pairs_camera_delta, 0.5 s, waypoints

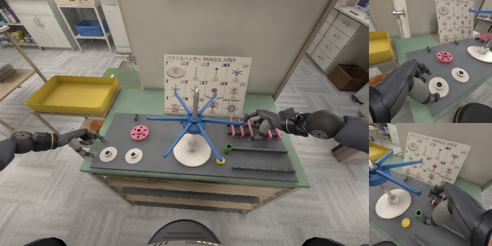R 231 30 566, -50 57 65, -8 -78 62, 57, tips 15 11 125, 24 82 125, 7 83 126, -10 40 65, -21 39 59. L -370 102 644, 62 62 48, -27 75 -61, 39, tips 15 -10 124, 15 -83 126, 6 -44 74, -10 -40 66, -21 -39 60. Base. Head 0 51. Camera 628, 0 -63 -78

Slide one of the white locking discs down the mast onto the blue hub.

R: position x=-8 y=+50 z=+65 rotation rx=-1.4 ry=-9.9 rz=+3.4 grip=+1 thumb thumb_x=+0 thumb_y=+0 thumb_z=+0 ring ring_x=+0 ring_y=+0 ring_z=+1 little little_x=+0 little_y=+0 little_z=+0 | L: position x=+1 y=+0 z=+0 rotation rx=-0.1 ry=+0.0 rz=+0.0 grip=+1 thumb thumb_x=+0 thumb_y=+0 thumb_z=+0 index index_x=+0 index_y=+0 index_z=+0 middle middle_x=+1 middle_y=+0 middle_z=+0 ring ring_x=+0 ring_y=-1 ring_z=-1 little little_x=+0 little_y=+0 little_z=-1 | base forward=+0 left=+0 turn_left=+0.0
